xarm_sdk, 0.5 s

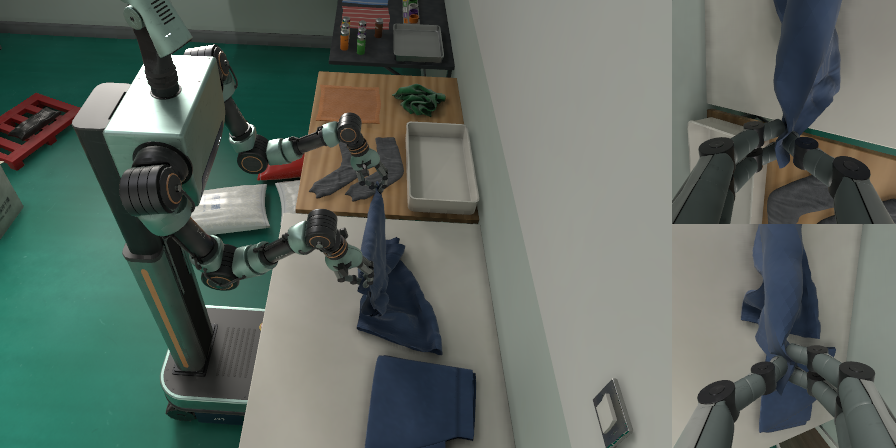R 517 -194 271, 42 8 -90, 90 6 42, 0, tips 0 -4 144, 12 10 146, -12 9 146. L 561 228 201, 42 -8 -90, -91 -5 -42, 0, tips 0 6 146, 12 -7 147, -12 -8 146. Base. Camera 490 -961 1336, -3 67 -74, 100 6 1
right.set_servo_cartesian([516.6, -193.7, 270.6, 155.0, -2.9, 95.0])
right.set_gripper_position(0)
right.move_thumb(0.0, -3.9, 143.7)
right.move_index(11.5, 9.5, 145.7)
right.move_middle(-11.5, 9.4, 145.8)
left.set_servo_cartesian([560.7, 228.1, 201.5, -155.1, -5.4, -89.2])
left.set_gripper_position(0)
left.move_thumb(0.0, 6.2, 145.5)
left.move_index(11.5, -7.4, 146.8)
left.move_middle(-11.5, -8.1, 145.9)
base.move(0.0, 0.0, 0.0)

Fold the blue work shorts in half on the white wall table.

right.set_servo_cartesian([490.6, -195.1, 270.2, 155.0, -2.9, 95.0])
right.move_thumb(0.0, 22.8, 125.7)
right.move_index(11.5, -12.3, 134.6)
right.move_middle(-11.5, -12.6, 134.5)
left.set_servo_cartesian([528.2, 225.6, 184.6, -155.3, -5.2, -89.2])
left.move_thumb(0.0, -25.1, 124.4)
left.move_index(11.5, 17.5, 133.0)
left.move_middle(-11.5, 14.3, 133.6)
base.move(-0.1, 0.0, 0.0)
